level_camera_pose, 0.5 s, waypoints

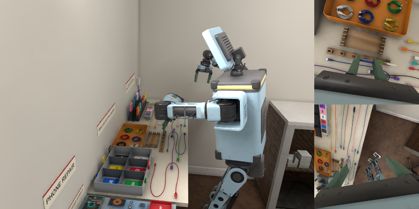R 367 531 1942, -15 98 -9, 91 17 39, 110. L 71 767 1599, -38 92 4, 11 0 99, 36. Base. Camera 872, 1 35 93, 100 -3 0
R592633736485598491591517539110 L518692650462592504511500599036 B500500500

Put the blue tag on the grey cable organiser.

L503683629462592504511500599025
